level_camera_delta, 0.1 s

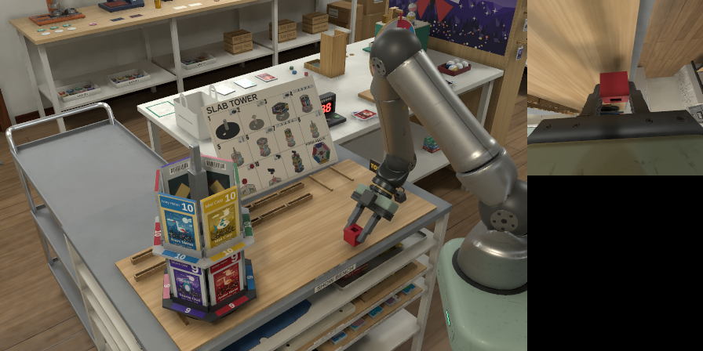R 217 831 1038, -54 74 -40, 60 0 -80, 38. Base. Camera 1741, -1 53 85, 100 2 0

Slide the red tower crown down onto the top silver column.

R495459499500500500490
